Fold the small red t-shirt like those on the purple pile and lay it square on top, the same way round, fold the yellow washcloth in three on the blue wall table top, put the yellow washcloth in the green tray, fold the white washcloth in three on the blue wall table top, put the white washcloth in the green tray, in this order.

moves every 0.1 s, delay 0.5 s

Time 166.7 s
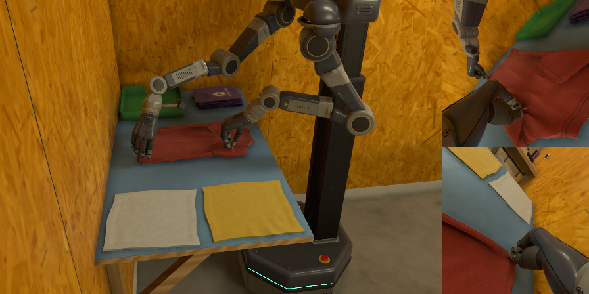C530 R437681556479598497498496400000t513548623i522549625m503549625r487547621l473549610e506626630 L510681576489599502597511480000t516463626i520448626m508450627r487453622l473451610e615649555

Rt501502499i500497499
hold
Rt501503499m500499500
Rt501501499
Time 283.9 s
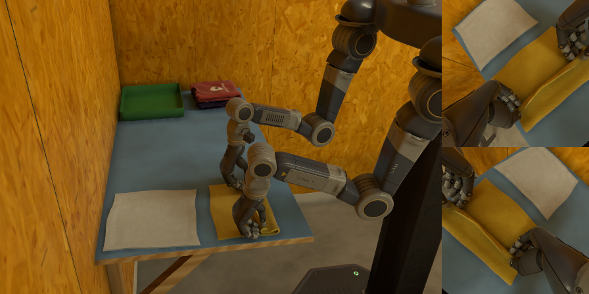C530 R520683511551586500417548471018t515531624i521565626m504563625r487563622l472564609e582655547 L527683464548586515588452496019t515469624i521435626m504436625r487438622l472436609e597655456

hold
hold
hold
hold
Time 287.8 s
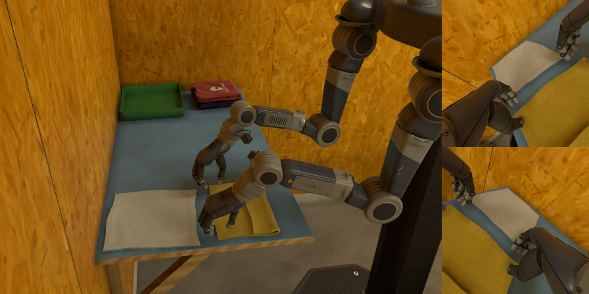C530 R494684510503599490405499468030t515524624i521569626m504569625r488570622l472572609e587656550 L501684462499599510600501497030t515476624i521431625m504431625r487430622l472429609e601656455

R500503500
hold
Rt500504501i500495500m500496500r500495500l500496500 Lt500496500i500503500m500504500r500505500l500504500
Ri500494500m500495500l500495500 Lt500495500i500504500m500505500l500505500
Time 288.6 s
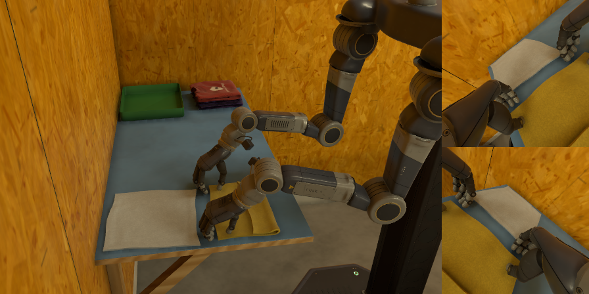C530 R494686510502599489405498468029t515524624i521568626m504568625r488569622l472571609e588656550 L501686462498599510600502497030t515476624i521432625m504431625r487431622l472429609e602656454

Rt500507500i500493500m500495500r500494500l501495500 Lt500494500i500504500m500505500r500506500l500506500
Rt500507500i500493500m500495500r500494500l500495500 Lt500499499i500504500m500505500r500506500l500506500
Rt500502499i500493499m500495500r500494500l500495500 L500504500i500504500m500505500r500506500l500506500
Ri500492498m500494500r500494500l500495500 Li500504500m500505500r500506500l501506500
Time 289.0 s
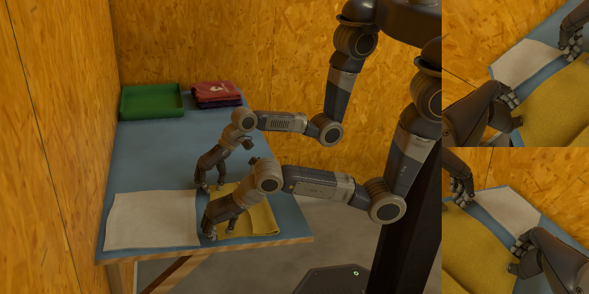C530 R494686510502599489405498468018t515528625i521560626m504561625r488562622l472564609e588656550 L501686462498599510600502497021t515473625i521437625m504438625r487439622l472437609e602656454

Rm500494499r500494500l500495500 Li500504500m500505500r500506499l501506500
Rm500494500r500494499l500495500 Li500505500m500506500
Rt500503500i500499500m500499500l500495500 Li500505500m500506500
Rt501515496i499493497m500497498r500498500 Li500505500
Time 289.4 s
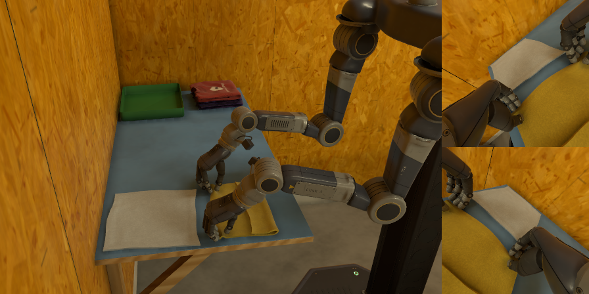C530 R494686510502599489405498468006t515532625i521551626m504555626r488554622l472557609e588656550 L501686462498599510600502497013t515472624i521442625m504445626r487448622l472446610e602656454

Rt502527490i498487494m500494496 Li500505499
Rt503535484i497482491m501491495 Lt500497500i500502499m500501499
Rt503534485 Lt501485497i499506498m501504498
Lt502473491i498511495m501507496
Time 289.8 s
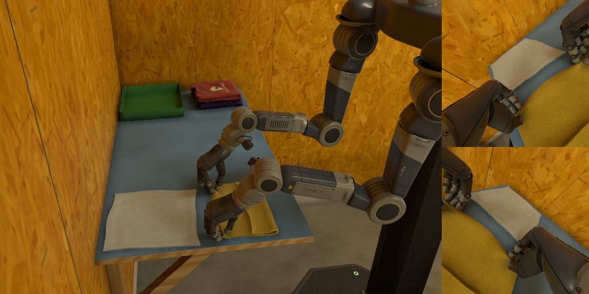C530 R494686510502599489405498468003t515531625i521548625m504550626r488547621l472551609e588656550 L501686462498599510600502497008t515472624i521447626m504451626r487453621l473450610e602656454

Rm500492496 Lt504467487i498516492m501509495
Rt503532485m500491496 Lt504469487i499516492
hold
Rt503532485 Lt504470487i498518492
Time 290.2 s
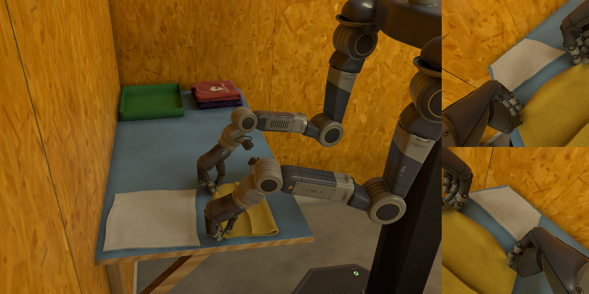C530 R494686510502599489405498468000t516535624i522548625m505548624r488547622l472549609e588656550 L501686462498599510600502497002t515470624i521451625m504454625r487453621l473451610e602656454

Lt504469486m502508495
hold
Lt503468486i497518491
hold
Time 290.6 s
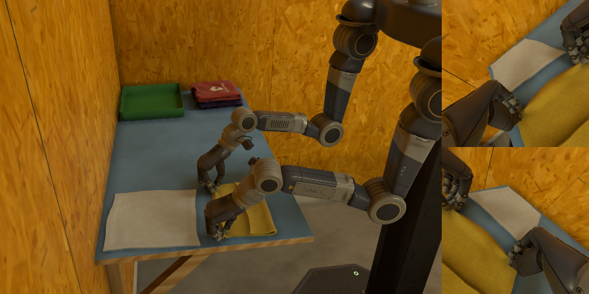C530 R494686510501599489405498468000t516536624i522548625m505548625r488547622l472549609e588656550 L501686462498599510600502497000t515466624i521451625m503454625r487453621l473451610e602656454

hold
hold
hold
hold
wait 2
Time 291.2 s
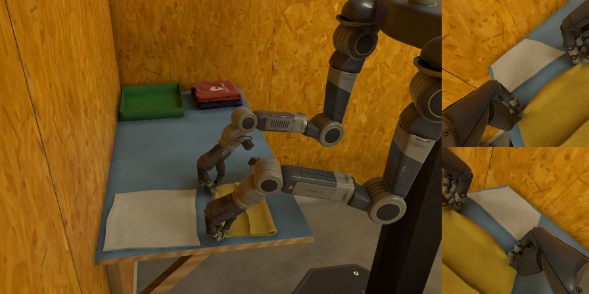C530 R494686510501599489405498468000t516536624i522549625m505548625r488547622l472549609e588656550 L501686462498599510600502497000t516466624i522452625m503455625r487453621l473451610e602656454

R503498501500500501500 L503499500500500501500
R504494501500500502500 L504494500499500502500
R505489501500500503500t503532485m500491495 L505489501499500503500
R506485501500500504500 L507486501500500503500
R506486501500500504500t503532485 L507486501500500503500
R505489501m502492496 L505489501499500503500
R502494500499500501500t503532485 L502494500
hold
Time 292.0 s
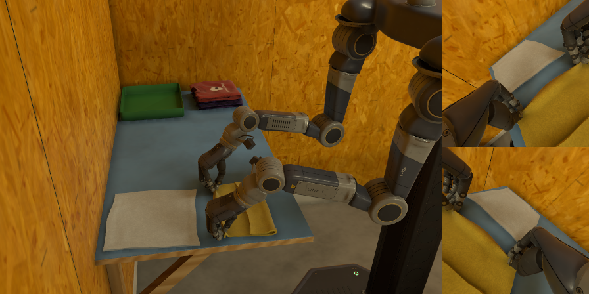C530 R495683510498599489405494468000t516537624i522549625m503548625r488547622l472549609e590657551 L502683462495599510600506497000t516465624i522451625m503455625r487453621l473451610e604657454

Rm500491495
hold
hold
R504496501500500502500 L505496501500500502500
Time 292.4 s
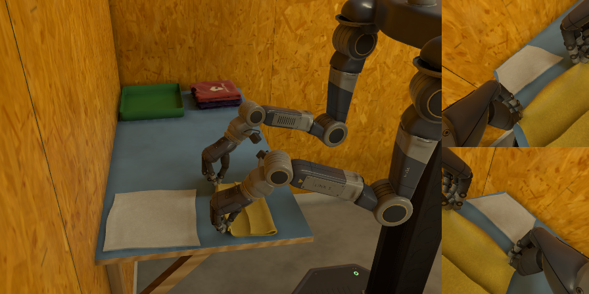C530 R497679510495599488406491468000t516537624i522549625m505548625r488547622l472549609e592657551 L503679462492599509600509497000t516465624i522451625m503455625r487453621l473451610e606657454

R508493501500500505500 L509493501499500505500
R511491501500500507500 L511491502499500507500
R512491502499500507500 L513491502499500507500
R513493502499500508500 L514493502499500507500
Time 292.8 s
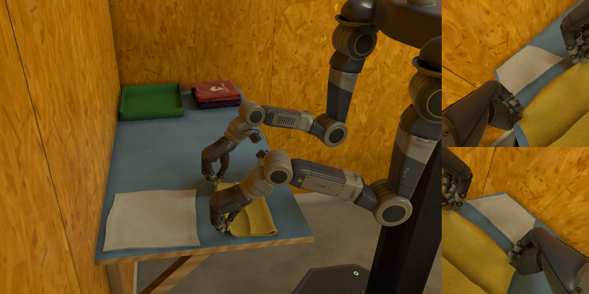C530 R496679510494599488406491468000t516538624i522550626m502547625r488547622l472549609e592657551 L503679462491599509600509498000t516465624i522451625m503455625r487453621l473451610e606657454

R515495502499500509500 L515495502499500508500
R517496503498500509500 L517496502498500509500
R518496503498500509500 L518496502498500510500
R519497503499500510500 L519498503499500510500
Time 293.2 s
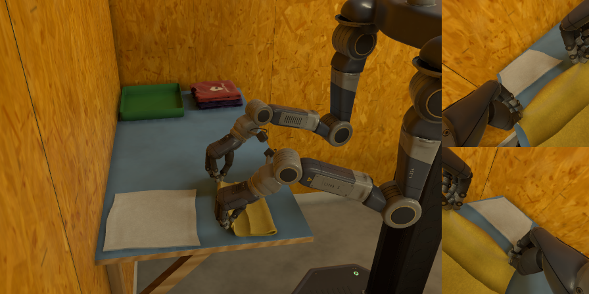C530 R500676511486598487407483468000t516538624i522550626m502547625r488547622l472549609e599658553 L507676463483598508598518497000t516465624i522451625m503454625r487453621l473451610e614658452

R520499503499500510500 L520500503499500510500
R520503503498500509500 L520502503499500510500e534490484
R520505503498500509500 L521504502498500509500
R520506503499500509500 L520506502498500509500
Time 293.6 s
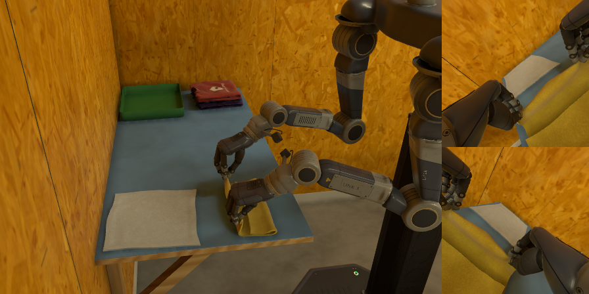C530 R507674512471594485411467469000t516538624i522550626m502547625r488547622l472549609e612657558 L514673464468594505594533497000t516464624i522451625m503454625r487453621l473451610e627657448

R519508503499500509500 L519508502499500509500
R518510503499500509500 L518510503499500508500
R517511503499500508500 L517511503499500507500
R514511502499500506500 L514511502499500506500
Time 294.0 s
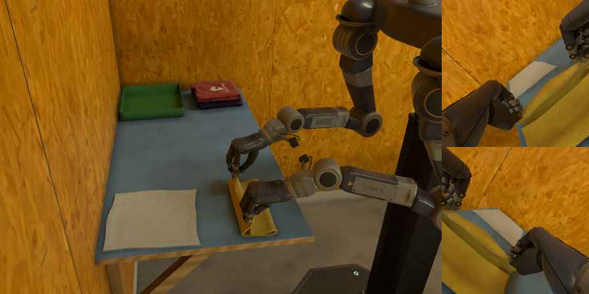C530 R516675513457589483416454470000t516538624i523550626m502547625r488547622l472549609e627653563 L523675465454589503589546496000t516464624i522451625m503454625r487453621l473451610e642653442

R511510501499500505500 L511510502499501505500
R507506501 L507507501500501503500
hold
hold
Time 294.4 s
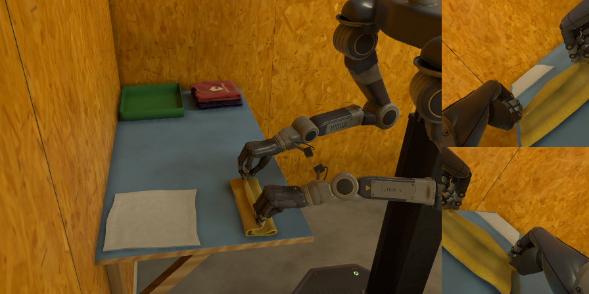C530 R522678514447583482422444471000t516538624i523550626m502547625r488547622l472549609e639647564 L529678466445583502583555495000t516464624i522450625m503454625r487453621l473451610e655647446

L500500500
R500500500
hold
R500500500
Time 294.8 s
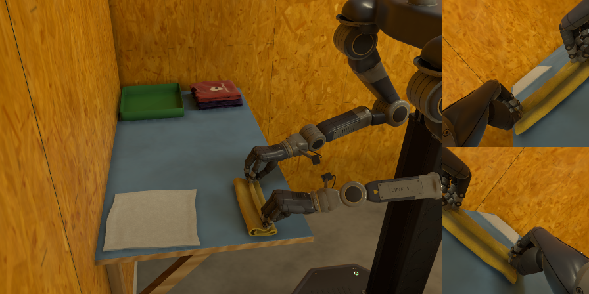C530 R525681514444580481425441471000t516538624i523550626m502547625r488547622l472549609e644644562 L532681466441581502580559494000t516464624i522450625m503454625r487453621l473451610e659645453

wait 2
R500500501500500498500 L501499500500500498500t503471487
R501499501501500496500t502522490i497487494m502496497r500504500l499504500 L501499500500500496500t502478491i498512494m502503497r500496501l499497500
R501499500501500494500t500506497i498502498m501508500r499510501l499508500 L501499499501499495500t500493498i499498499m501491500r500493500l499491500
R501499500501500493500t499493500i499511500m501513500r499519502l499514501 L501499500501499493500t499505501i499488501m501487501r500489500l500488500
R501499500501500493500t500490501i500513500m501512500r500513500l500510500 L501499500501500492500t499508501i499486501m501488500r500487501l500490500
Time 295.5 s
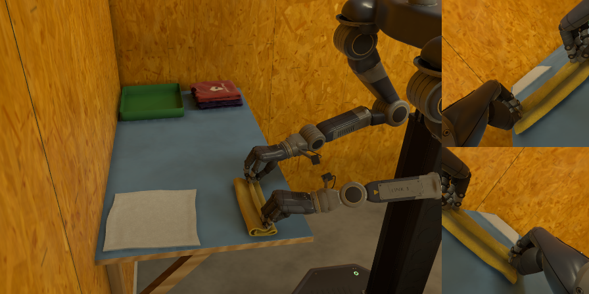C530 R525681514444581481425441471000t516538624i523550626m502547625r488547622l472549609e643645562 L532681466441581502580559494000t516464624i522450625m503454625r487453621l473451610e659645453

R501498500501500493500t499489502i500510500m501512501l501506500e491504508 L501498501501501493500t499510501i499489499m501489500r501491500l500494500
R501499500501500494500t500495501i500504500m500506501l501504499 L501499501501500494500t500504501i500497499m500495500r500495500l500495500
R501499500501500495500t500499500i500499499m500502500 L501498500501500495500
Rt500501500i500498500m500499500 L501499500500500497500t500499500r500499500
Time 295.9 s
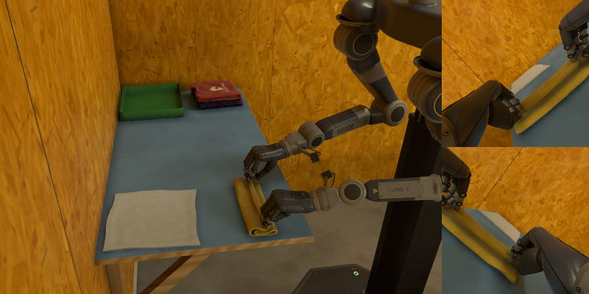C530 R525681515451585482420448470001t515539623i521556625m503554624r487557623l471558610e641646565 L533681466448585502585552496002t515462623i522445626m504445625r487446621l472443609e657646445

R501499500 Li500501500
hold
hold
hold
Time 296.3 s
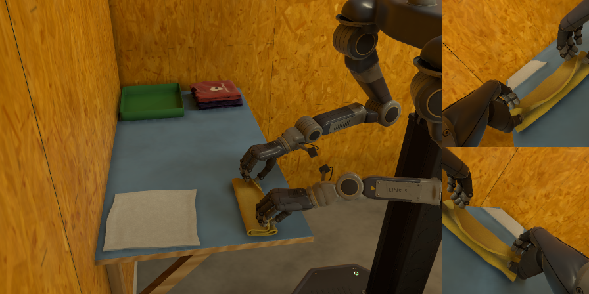C530 R526681515458589483416455470021t515529625i521565626m504564625r487564622l472565609e638647567 L533681467455589504589545496020t515471625i521435625m504436625r487437622l472435609e654647439

R502500501500500498500 L502500501500500498500
R504500501500500496500 L504500501501500496500
R504499501501500495500 L505499501501500495500
R505500501501500495500 L506499501501500495500
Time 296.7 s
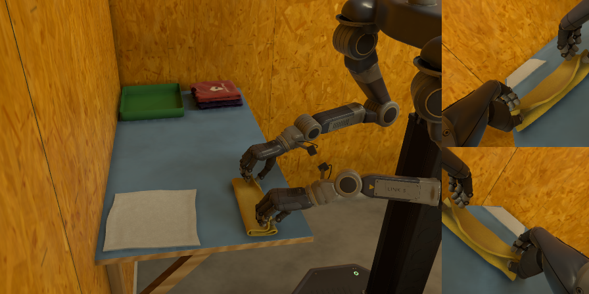C530 R526681515460590483415457470018t515530625i521563626m504563625r487564622l472566609e638647567 L533681466457590504590543496019t515470624i521437625m504436625r488436622l472434609e653647439

R506500500501500494500 L506500500501500494500
R506500501501500494500 L507500501501500493500
R507499501501500493500 L508500502501500492500
R508500501501500492500 L509500501501500492500e494502496
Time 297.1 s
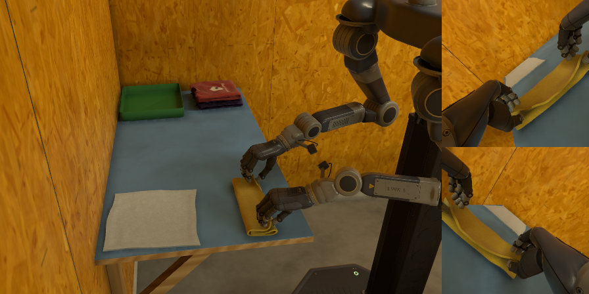C530 R527681515464592484413461469018t515530625i521563626m504563625r487564622l472566609e637648568 L535681467462592505592539496018t515470624i521437625m504436625r488436622l472434609e653648438

R509500502501500492500 L510500501501500492500
R511500502501500492500 L512500502501500491500
R512500503501500492500 L513500502501500491500
R513500503501500492500 L513500502501501491500
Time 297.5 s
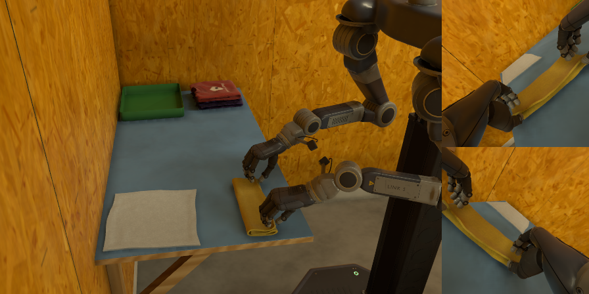C530 R531681515475596486409472469018t515530625i521563626m504563625r487564622l472566609e636648568 L539681467473596506596527497018t515470624i521437625m504436625r488436622l472434609e651648437

R511501502502500492500 L510498502501501492500
R509499500501500492500 L507495503501502493500
R506491497501499494500 L503488505501505495500
R504484495501498495500 L500483506501507496500
